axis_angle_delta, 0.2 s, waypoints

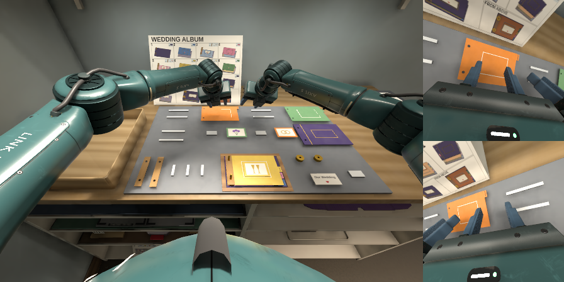R 704 -154 77, 57 17 -80, -1 -98 -21, 50. L 703 -25 79, 57 -16 -81, 0 -98 19, 50. Base. Head 0 44. Camera 111 0 435, 72 0 -69, 0 -100 0

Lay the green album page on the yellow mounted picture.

right position: 0.0 0.0 0.0
left position: 0.0 0.0 0.0
base: 0.0 -3.0 0.1
head: -0.2 0.0
